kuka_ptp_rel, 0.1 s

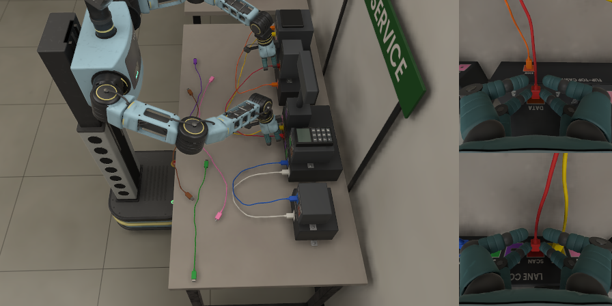R joints 78 25 -97 68 70 -61 -42, 624 -137 38, 34 2 -94, -3 100 1, 17, tips 19 -17 109, 19 17 109, -19 13 129, -19 -13 129. L joints 90 27 -97 69 83 -73 -47, 624 158 135, 26 -1 -97, 0 100 -1, 17, tips 19 17 109, 19 -16 109, -19 -13 129, -19 14 129. Torso joints 741. Base. Camera 415 -981 1270, 2 53 -85, 100 -3 1

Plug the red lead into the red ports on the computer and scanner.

R: GRIP(17.7)
L: GRIP(17.0)
